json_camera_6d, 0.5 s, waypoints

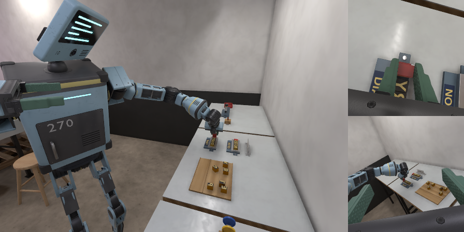R -297 -58 419, 82 -16 55, 56 40 -73, 110. L 277 116 1128, 24 53 81, 94 8 -33, 24. Base. Camera 578, -3 -93 -36
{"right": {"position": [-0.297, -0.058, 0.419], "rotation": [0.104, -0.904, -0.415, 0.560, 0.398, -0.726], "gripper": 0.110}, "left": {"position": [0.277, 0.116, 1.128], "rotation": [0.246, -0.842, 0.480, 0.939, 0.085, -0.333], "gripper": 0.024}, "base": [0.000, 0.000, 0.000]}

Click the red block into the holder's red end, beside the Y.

{"right": {"position": [-0.297, -0.058, 0.419], "rotation": [0.102, -0.905, -0.414, 0.562, 0.396, -0.727], "gripper": 0.110}, "left": {"position": [0.276, 0.136, 1.132], "rotation": [0.247, -0.842, 0.479, 0.939, 0.085, -0.333], "gripper": 0.015}, "base": [0.000, 0.000, 0.000]}
